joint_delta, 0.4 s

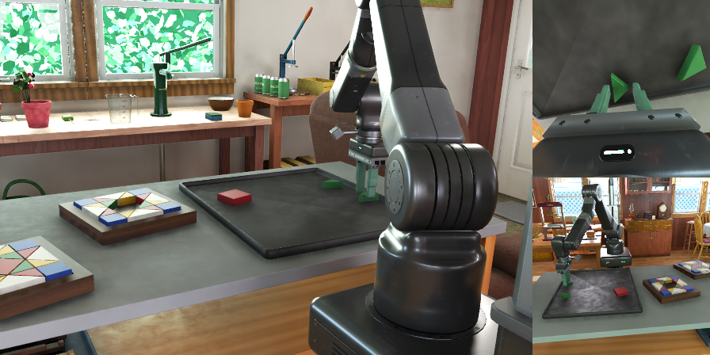R joints 25 55 69 0 56 74, 575 -309 895, 0 0 -100, 99 -15 0, 41. Torso joints 496. Base. Camera -445 547 1278, 84 -47 -26, -48 -87 2

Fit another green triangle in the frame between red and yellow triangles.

R500502500500499505483
